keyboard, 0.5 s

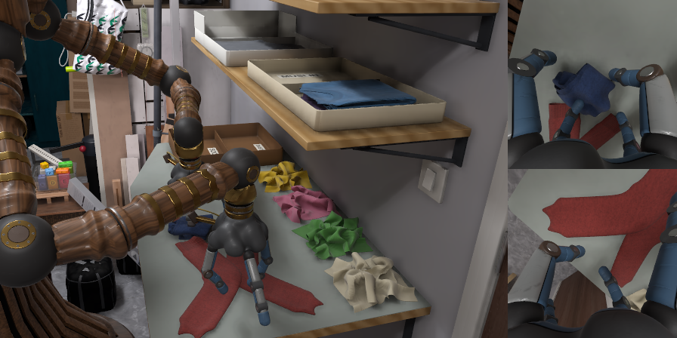R -17 665 861, 0 100 0, 92 0 39, 45, tips 0 -33 179, 146 0 157, 0 32 179, -146 0 157. L -160 698 1232, 0 98 22, -1 -22 98, 73, tips 0 55 179, 95 0 179, 0 -38 178, -94 0 179. Camera 1552, 1 41 91, 100 -3 0

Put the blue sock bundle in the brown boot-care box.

R> x1 L> a7 r28 w5 k11 z17 middle 0 -13 2
